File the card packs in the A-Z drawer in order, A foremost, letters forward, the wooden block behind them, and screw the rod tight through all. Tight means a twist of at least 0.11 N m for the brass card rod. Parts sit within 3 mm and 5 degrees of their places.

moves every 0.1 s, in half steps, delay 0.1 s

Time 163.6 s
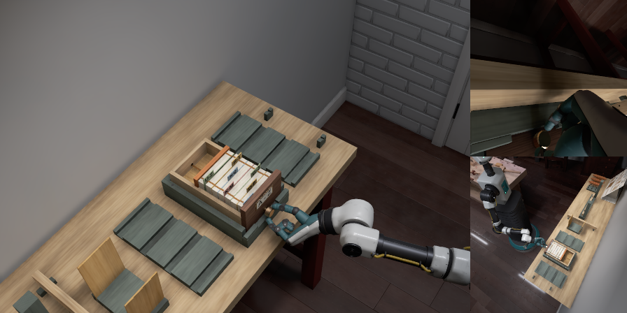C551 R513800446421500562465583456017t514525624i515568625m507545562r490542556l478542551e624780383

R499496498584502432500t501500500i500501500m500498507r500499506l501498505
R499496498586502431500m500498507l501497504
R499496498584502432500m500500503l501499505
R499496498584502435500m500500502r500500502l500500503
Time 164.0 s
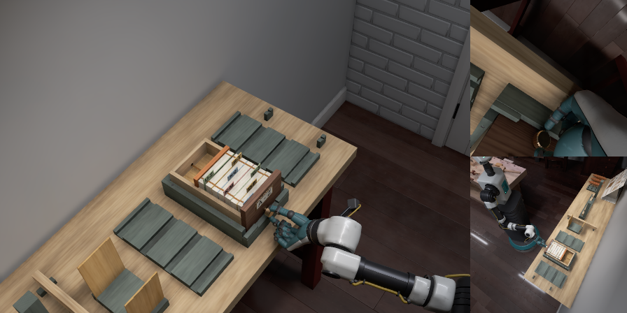C551 R513800446421500562502600502016t515525624i515569625m507543569r490541561l479540555e614783372

R499496498582500436500m500500502r500500502l500500503
R499496496582500436500m500499503r500500502
R498494497581500437500m499500502r500500502
R498496497582500436500m499500502r500500502l500500501
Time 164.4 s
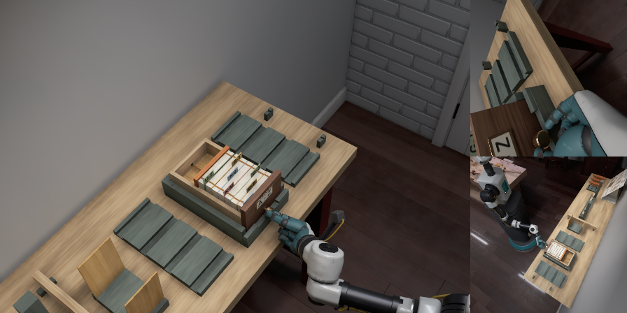C551 R513800446421500562542574553016t515525624i515569625m507542571r490541564l478539558e606783364

R501496497584500435500m500501502
R501496497589500431500
R499494498589498431500
R499494498589498429500
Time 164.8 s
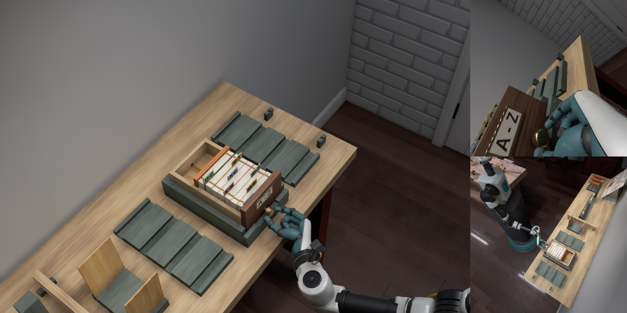C551 R513800446422501562562511578017t515525624i515569625m506543573r490540566l478539559e603782368

R499494496579498438500
R499496496550498460500
hold
hold
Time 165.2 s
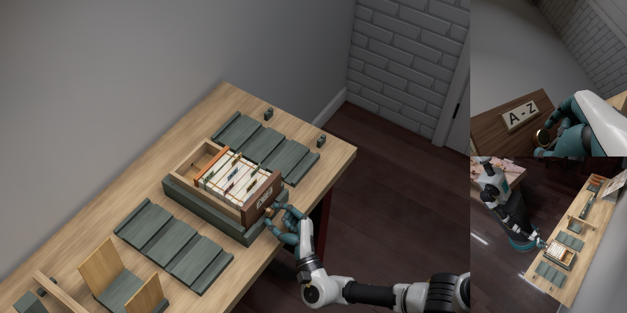C551 R512800446421501562552447567017t515525624i515569625m507543574r490541566l478539559e601780376

hold
R501496497499500503500t500502500i500498500
Rt500505500i500496500
R501496497497500502500i500496500
